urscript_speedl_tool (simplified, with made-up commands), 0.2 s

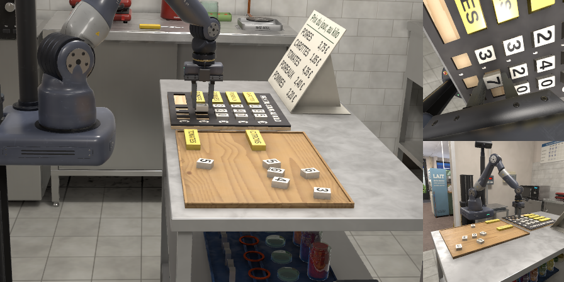R -6 547 2000, 0 100 0, 100 0 9, 35. Base. Camera 594, 1 31 95, 100 -4 0

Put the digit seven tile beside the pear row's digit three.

speedl(in_tool([0.001, 0.000, 0.022, 0.00, 0.00, 0.00]), a=5)
rq_move(195)
set_base([0.000, 0.000, 0.00])
